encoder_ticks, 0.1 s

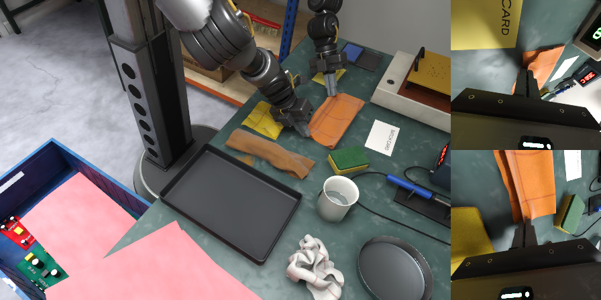R joints 48 -1 -125 60 -8 -42 43, 481 16 22, 53 20 -82, 84 0 54, 2. L joints 41 35 -110 75 9 -20 11, 480 225 25, 51 -32 -80, 84 -1 54, 2. Torso joints 945. Base. Camera 637 -634 741, -35 51 -79, 83 56 0
2595,2041,631,2734,1957,1569,2532,2,2512,2447,799,2896,2149,1817,2169,2,945,0,0,2048

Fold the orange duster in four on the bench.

2597,2042,632,2733,1955,1572,2532,17,2517,2446,800,2896,2138,1814,2172,17,945,0,0,2048
